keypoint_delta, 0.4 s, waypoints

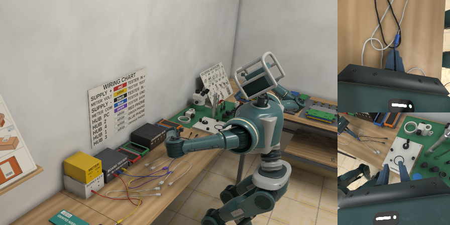R 491 828 2045, -67 74 -5, -7 1 100, 26. L 124 1071 1701, 34 87 36, 73 0 -68, 2. Base. Camera 1087, 2 43 90, 100 -4 0

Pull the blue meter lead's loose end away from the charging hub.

R500500500 L511472491496501501503501495 B500500500
